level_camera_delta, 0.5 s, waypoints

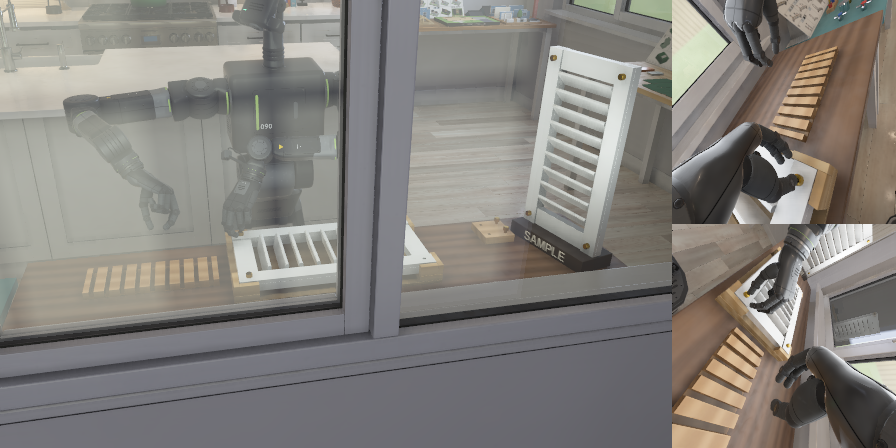R -427 712 1417, 2 91 -42, 100 0 5, 23, tips 15 28 125, 24 65 125, 6 66 126, -10 40 66, -22 39 59. L -257 793 1552, 0 100 1, 46 -1 89, 21, tips 16 -29 124, 24 -66 125, 7 -65 125, -10 -40 66, -21 -39 59. Base. Camera 1653, 1 45 89, 100 -1 0

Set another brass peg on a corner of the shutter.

R501499500500500500501t499499500i500500500m500500500r500501500l501500499 L590480510499489500502t499503500i500500500m500500500r500500500l500500500 B500500500
